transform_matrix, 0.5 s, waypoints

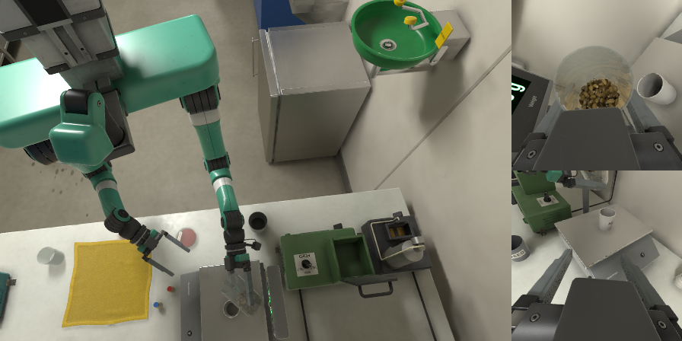R 321 -51 224, 70 52 -49, 59 -81 0, 80. L 521 108 272, 94 -24 -26, -35 -55 -76, 71. Base. Camera 573 133 1273, -40 17 -90, 39 92 0
right matrix: 0.396 0.592 0.702 0.321 0.288 -0.806 0.517 -0.051 0.872 -0.003 -0.490 0.224; gripper: 0.080
left matrix: -0.040 -0.350 0.936 0.521 -0.804 -0.545 -0.238 0.108 0.594 -0.762 -0.260 0.272; gripper: 0.071
base: 0.000 0.000 0.000

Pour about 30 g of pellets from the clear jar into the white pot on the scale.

right matrix: 0.395 0.590 0.705 0.321 0.284 -0.808 0.517 -0.051 0.874 -0.004 -0.486 0.223
left matrix: -0.021 -0.519 0.854 0.597 -0.960 -0.230 -0.163 0.108 0.281 -0.823 -0.494 0.217; gripper: 0.066
